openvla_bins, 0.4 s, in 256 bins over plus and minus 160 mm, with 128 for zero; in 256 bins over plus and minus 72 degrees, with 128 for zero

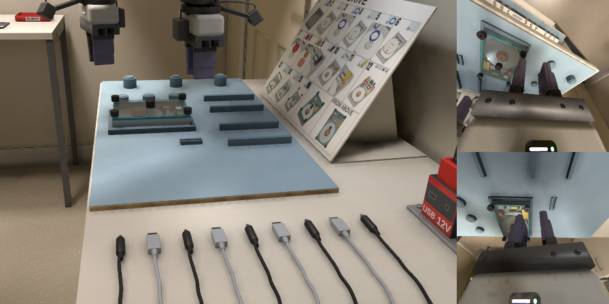R -52 -152 885, -3 91 41, 40 38 -83, 26. L -254 -191 958, -4 92 40, -49 -36 79, 25. Base. Camera 347, 3 -92 -40

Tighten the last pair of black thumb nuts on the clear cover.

139 124 121 128 128 128 70 117 120 129 128 128 128 69 128 128 128
